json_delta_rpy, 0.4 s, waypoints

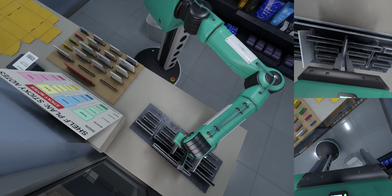R 378 -439 340, 0 0 -100, 0 -100 0, 110. L 404 705 78, 0 0 -100, 33 -94 0, 12. Base. Camera 591 595 795, -23 -24 -94, -86 51 8

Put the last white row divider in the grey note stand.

{"right": {"position": {"x": -0.2, "y": -0.2, "z": -0.1}, "rotation": {"roll": 0.1, "pitch": 0.0, "yaw": 0.0}}, "left": {"position": {"x": 9.7, "y": -39.3, "z": 30.2}}}
